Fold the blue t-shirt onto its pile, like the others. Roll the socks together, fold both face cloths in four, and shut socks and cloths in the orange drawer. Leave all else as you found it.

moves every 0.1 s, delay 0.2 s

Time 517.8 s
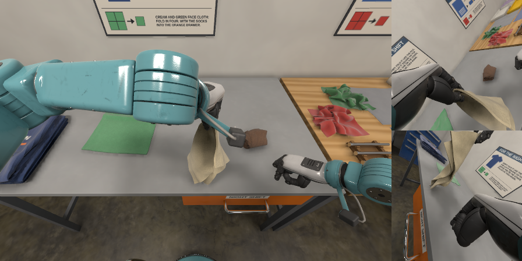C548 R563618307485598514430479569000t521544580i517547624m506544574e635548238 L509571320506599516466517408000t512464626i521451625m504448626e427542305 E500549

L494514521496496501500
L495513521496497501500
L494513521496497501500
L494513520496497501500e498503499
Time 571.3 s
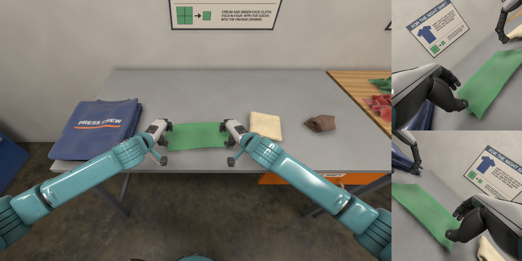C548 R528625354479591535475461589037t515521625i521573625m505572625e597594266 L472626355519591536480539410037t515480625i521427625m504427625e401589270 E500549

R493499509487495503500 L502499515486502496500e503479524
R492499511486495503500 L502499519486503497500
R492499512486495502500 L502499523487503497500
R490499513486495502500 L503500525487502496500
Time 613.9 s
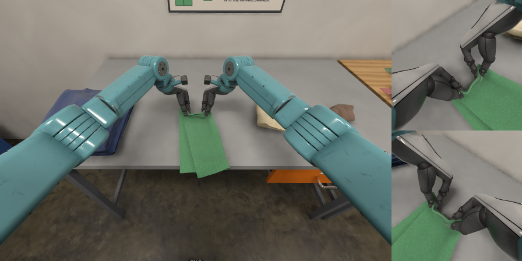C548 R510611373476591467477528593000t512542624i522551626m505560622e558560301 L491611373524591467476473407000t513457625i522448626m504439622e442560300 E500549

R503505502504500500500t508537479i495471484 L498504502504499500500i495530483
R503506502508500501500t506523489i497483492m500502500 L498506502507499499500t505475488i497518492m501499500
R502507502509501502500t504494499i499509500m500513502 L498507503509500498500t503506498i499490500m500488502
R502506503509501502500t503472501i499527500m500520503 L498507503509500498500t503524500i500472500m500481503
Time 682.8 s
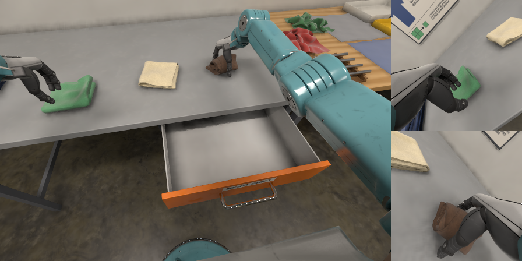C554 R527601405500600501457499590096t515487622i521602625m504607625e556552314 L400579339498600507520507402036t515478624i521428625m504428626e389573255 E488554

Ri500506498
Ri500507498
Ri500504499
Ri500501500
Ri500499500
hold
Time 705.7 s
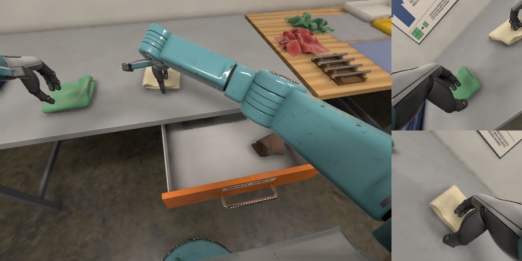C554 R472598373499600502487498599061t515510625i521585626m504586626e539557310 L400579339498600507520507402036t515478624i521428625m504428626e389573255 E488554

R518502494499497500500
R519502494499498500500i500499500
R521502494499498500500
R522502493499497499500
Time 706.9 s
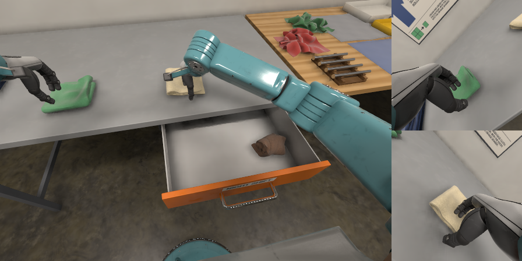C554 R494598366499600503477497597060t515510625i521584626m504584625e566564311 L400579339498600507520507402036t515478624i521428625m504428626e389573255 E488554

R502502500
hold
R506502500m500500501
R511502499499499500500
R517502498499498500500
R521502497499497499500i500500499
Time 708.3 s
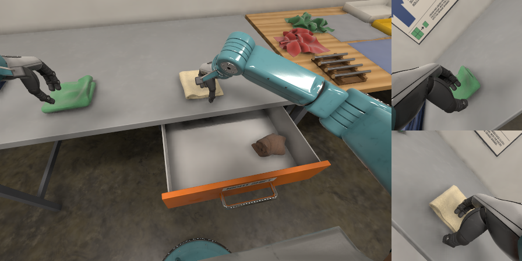C554 R512598362499600502468498595060t515510625i521585625m505584625e586565305 L400579339498600507520507402036t515478624i521428625m504428626e389573255 E488554

R521502491500497500500m499499500
R522502489500498500500
R520503488501498500500
R518503489502498500500
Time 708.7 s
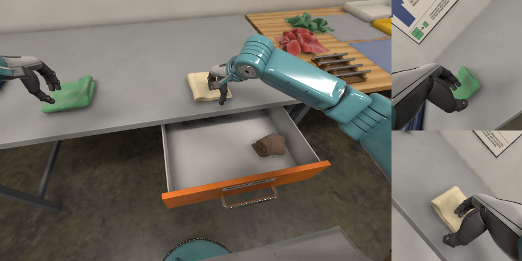C554 R521598358498600503464496593060t515510625i521585626m504584625e596565301 L400579339498600507520507402036t515478624i521428625m504428626e389573255 E488554

R513504490504499502500i500498500
R510505491507500503500
R507506492510500504500
R506507492511500504500
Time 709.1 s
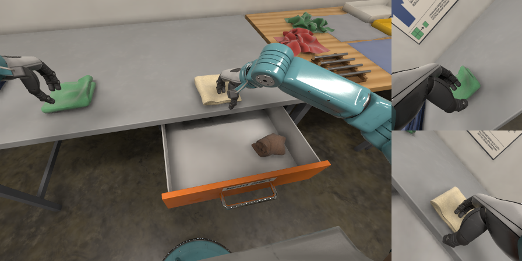C554 R527598354496600509462490592060t515510625i521585626m504584625e604566295 L400579339498600507520507402036t515478624i521428625m504428626e389573255 E488554

R505507493511500504500
R504507493511500505500
R503507494512500505500i501498500
R502507494512500505500
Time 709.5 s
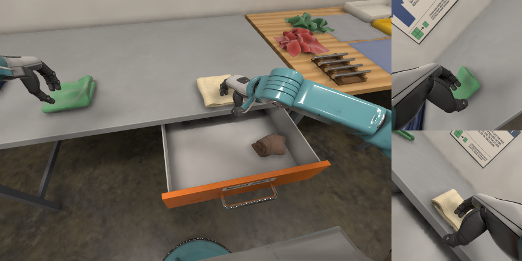C554 R528600352489596525463473589060t515510625i521585626m504585625e610568287 L400579339498600507520507402036t515478624i521428625m504428626e389573255 E488554

R502506495511500504500i501497500
R502506495511500504500e506507485
R502506495511501505500e505508484
R501507495512500505500e504511483
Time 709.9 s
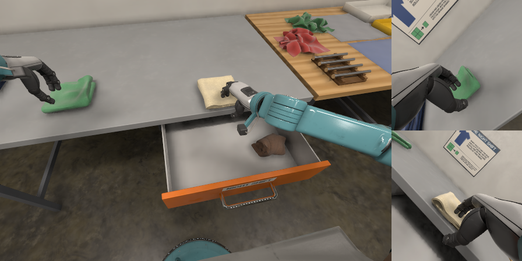C554 R529602350483589541466455583060t515510625i522585626m504585625e614572280 L400579339498600507520507402036t515478624i521428625m504428626e389573255 E488554

R501507495512500505500i499497499
R501506494512500505500
R501506493512500505500
R501506493511500504500
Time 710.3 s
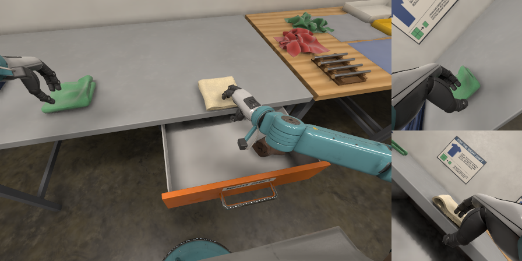C554 R529604349477579556470439573060t515510625i521584625m504585625e615577273 L400579339498600507520507402036t515478624i521428625m504428626e389573254 E488554

R501505495509500503500m501498499
R501504496507500503500
Ri500498501
Rm500497500
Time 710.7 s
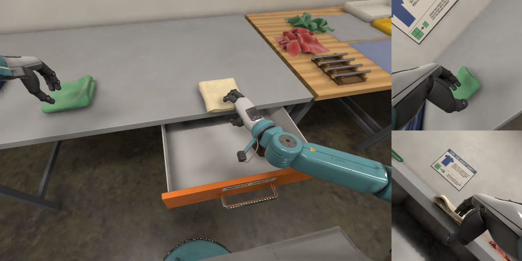C554 R529605347472569567474427564060t515510625i521584625m504585625e614582266 L400579339498600507520507402036t515478624i521428625m504428626e389573255 E488554

R500501500
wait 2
R501501499
R501501497i501498500
R501501495
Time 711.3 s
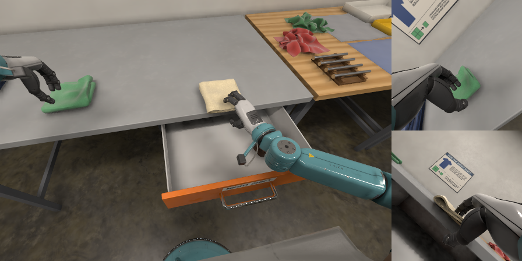C554 R529605346471567568475426562060t515510625i521584626m504585625e614582265 L400579339498600507520507402036t515478624i521428625m504428626e389573255 E488554

R501501494m500497500
R502501493
R502501493
R502501493
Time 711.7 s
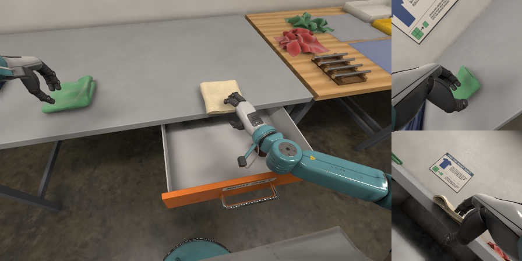C554 R530605344471567568475426562060t515510625i522584626m504584625e615582264 L400579339498600507520507402036t515478624i521428625m504428626e389573255 E488554

R502501493
R501502494i499498500
R501502496
hold
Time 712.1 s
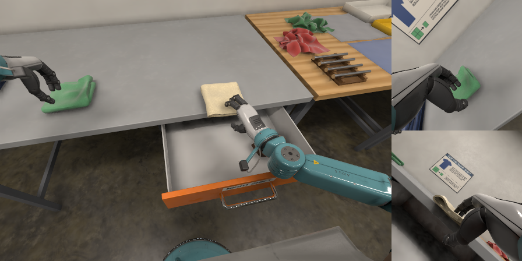C554 R530605342471567568474426562060t515510625i522584626m504584625e616581262 L400579339498600507520507402036t515478624i521428625m504428626e389573255 E488554

Ri500497499
hold
Rm499497500
Ri500498500
R500498501
R500495501
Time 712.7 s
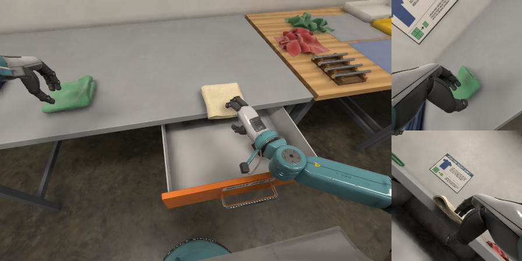C554 R531605341471567569474426562060t515510625i521584625m504584625e616581262 L400579339498600507520507402036t515478624i521428625m504428626e389573255 E488554

R499494504m500498500
R498494506i500499501
R497496510i500501501m501500500
R496499512m501501500e495501509
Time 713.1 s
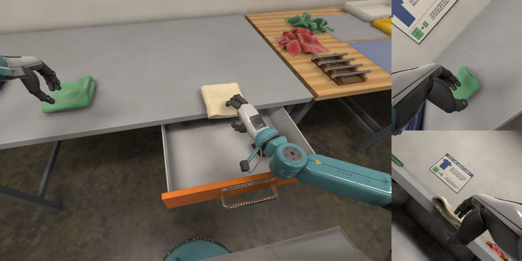C554 R530603342472567568474426562058t515509625i521582625m503582625e616581263 L400579339498600507520507402036t515478624i521428625m504428626e389573255 E488554

R497502511i500502500m500502500
R498504508m500502500
R499506504
R500507502
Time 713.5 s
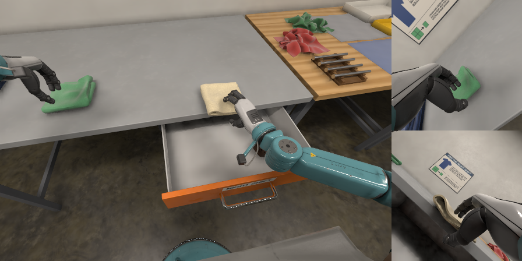C554 R529604346472567568474426562060t515509625i521584626m504584625e614582266 L400579339498600507520507402036t515478624i521428625m504428626e389573255 E488554

R500505501
R500503501
Ri500498500
hold
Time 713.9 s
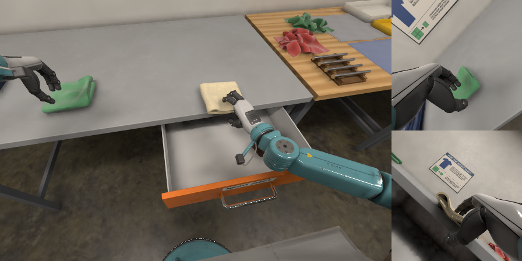C554 R529605347471567569474426562061t515509625i521586626m504585625e614583266 L400579339498600507520507402036t515478624i521428625m504428626e389573255 E488554

hold
R500502499
R501502497500500500500
R501502495i501497499
R502501493500500500500
R502501492m500498500
R502502492i500496500
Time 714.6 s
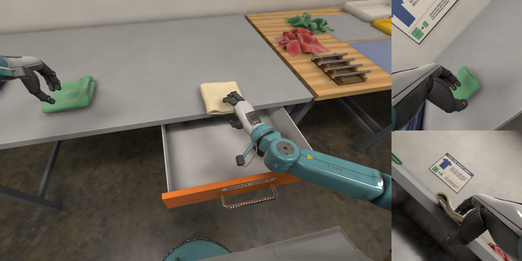C554 R529605345471566569475425561061t515509625i521586625m504586625e614583264 L400579339498600507520507402036t515478624i521428625m504428626e389573255 E488554

R501502492500500500500
R501502492m500497500
R501501494500500500500i499496501
R501501496
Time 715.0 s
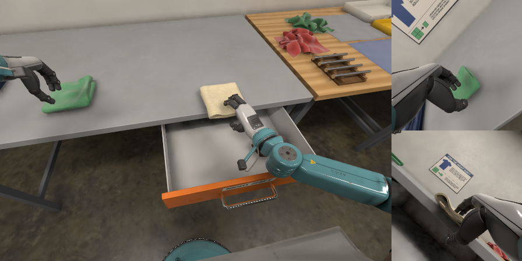C554 R530606342471566569475425561061t515509625i522585625m504586625e615583262 L400579339498600507520507402036t515478624i521428625m504428626e389573255 E488554

R501502497500500500500
hold
hold
hold
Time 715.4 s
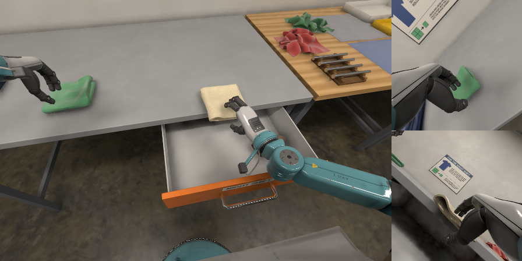C554 R530605341471565570475424560060t515509625i521584626m504585626e616583261 L400579339498600507520507402036t515478624i521428625m504428626e389573255 E488554

hold
R500498501501501500500m500497500
R499496502503501501500
R499496504504502502500m499497499
R499497507504502502500
R498499510504503501500m500501500e493507504
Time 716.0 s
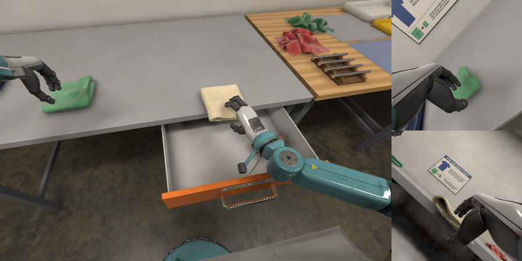C554 R530604341471564571476423559059t515509625i521583626m504583626e615583261 L400579339498600507520507402036t515478624i521428625m504428626e389573255 E488554

R498501512503503501500i501501500
R498502511502502501500m501502501
R499502508502501501500i500502499
R499501504i500502499m500501500
